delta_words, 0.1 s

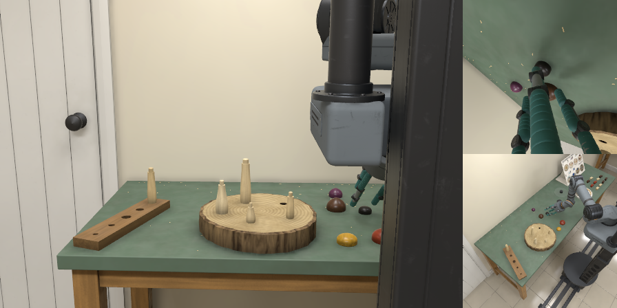R 346 400 1272, -13 77 63, 15 64 -75, 54. Base. Camera 1274, 0 22 98, 100 0 0

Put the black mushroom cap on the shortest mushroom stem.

R right 6 down 9 away 7
